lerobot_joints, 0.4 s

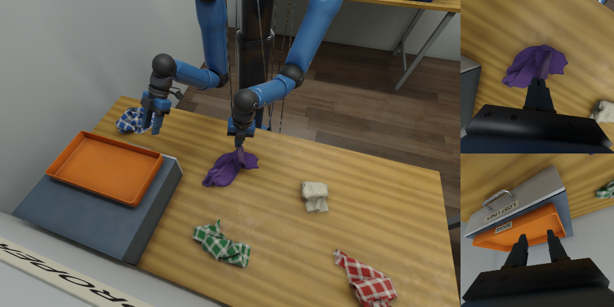R joints 46 -7 144 0 -98 0, 339 -487 256, 43 -44 -79, 72 69 0, 40. L joints -49 26 91 5 -112 39, 401 -177 165, -2 -11 -99, 21 97 -11, 3. Torso joints 728. Base. Camera 900 -262 885, -54 5 -84, 16 99 -4
{"right_j1.pos": 46.4, "right_j2.pos": -7.1, "right_j3.pos": 143.6, "right_j4.pos": 0.2, "right_j5.pos": -98.4, "right_j6.pos": 0.0, "right_grip.pos": 43, "left_j1.pos": -48.6, "left_j2.pos": 25.5, "left_j3.pos": 90.5, "left_j4.pos": 5.3, "left_j5.pos": -112.0, "left_j6.pos": 38.8, "left_grip.pos": 3, "t1.pos": 727.8, "forward.pos": 0.0, "left.pos": 0.0, "turn_left.pos": 0.0}

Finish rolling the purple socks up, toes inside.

{"right_j1.pos": 46.4, "right_j2.pos": -7.1, "right_j3.pos": 143.6, "right_j4.pos": 0.2, "right_j5.pos": -98.4, "right_j6.pos": 0.0, "right_grip.pos": 43, "left_j1.pos": -49.1, "left_j2.pos": 26.8, "left_j3.pos": 83.1, "left_j4.pos": 5.9, "left_j5.pos": -103.8, "left_j6.pos": 45.3, "left_grip.pos": 4, "t1.pos": 727.8, "forward.pos": 0.0, "left.pos": -0.1, "turn_left.pos": 0.0}
